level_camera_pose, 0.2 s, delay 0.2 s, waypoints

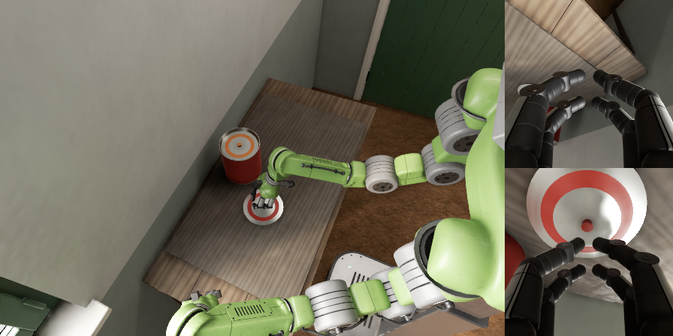R -46 1096 552, -36 93 -7, 19 0 -98, 8, tips 18 -12 147, 18 12 146, -18 11 147, -18 -12 147. L -184 923 169, -10 93 36, -96 0 -27, 8, tips 18 12 146, 18 -12 147, -18 -11 146, -18 11 146. Base. Camera 1167, -5 84 54, 100 6 0
R488774388464593493519500402008t500500500i500500500m500500500r500500500 L454731292490593536404500473008t500500500i500500500m500500500r500500500 B500500500

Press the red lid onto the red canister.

R489776388464593493519500402008i500500501 L454731292491593536403500474008i500499500 B500499500
